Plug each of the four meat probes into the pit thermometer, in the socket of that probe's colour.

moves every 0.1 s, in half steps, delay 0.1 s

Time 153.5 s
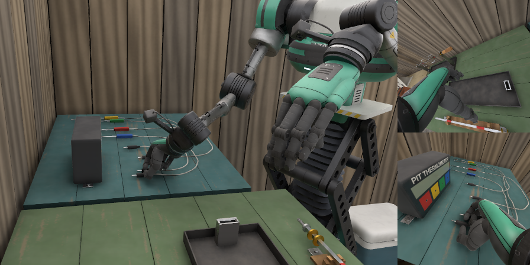C520 R467606459454588489477500597006t518532605i518562607m506543573r490540565l479539559e531555515 L539547374499600500575501566096t515512623i521394624m504394625r487393622l472396602e627543409

R499522502t500499501i500502502m500500501r500500501l500500501
R500522503t500504501i500497502
hold
Rt500504500
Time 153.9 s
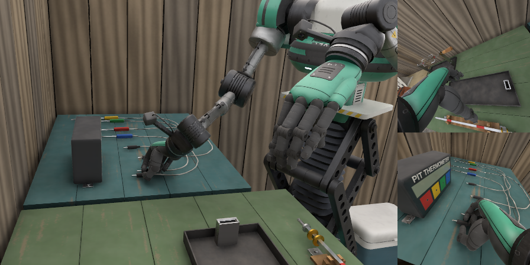C520 R467607459453588490477499597004t518533607i519560607m506543574r490540566l479539559e530554514 L540547374499600500575501566096t515512623i521394624m504394625r487393622l472396602e627543409

Rt500503499i499502501
hold
Rt500502500
Rt500502500
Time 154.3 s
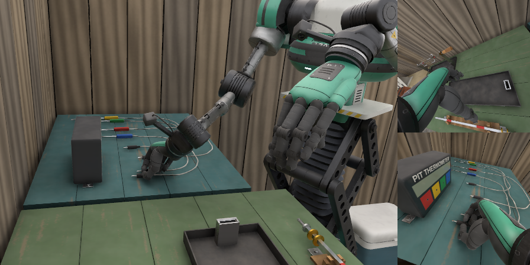C520 R467607459453588490477499597000t518537606i519558605m506543574r490540566l479539560e530554514 L540547374499600500575501566096t515512623i521394624m504394625r487393622l472396602e627543409

Rt500502500
Rt500498499
Rt500501498i499500501m500500499r500500499l500500499
Rt500502498i500499501m500500497r500500497l501500497
Rt500504498i500498500
